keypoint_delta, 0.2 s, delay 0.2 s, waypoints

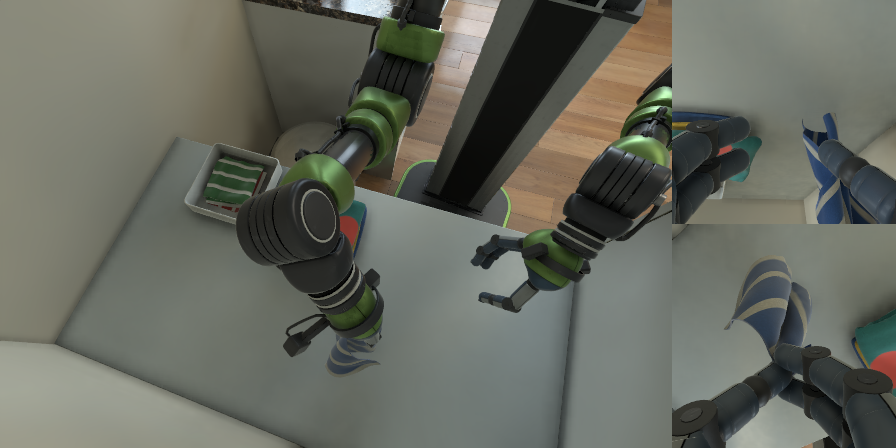R -1 526 61, 4 100 -5, -68 7 73, 0, tips 0 -4 145, 12 3 147, -12 1 146. L 225 604 138, -50 87 -5, -11 -11 -99, 44, tips 0 31 146, 12 -30 147, -12 -30 147. Base. Camera 831, -5 93 37, 100 5 0

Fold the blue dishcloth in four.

R499504500501501502499501500t500529480i500476485m500477486 L469504457480487496474484506t500500500i500500500m500500500 B500500500
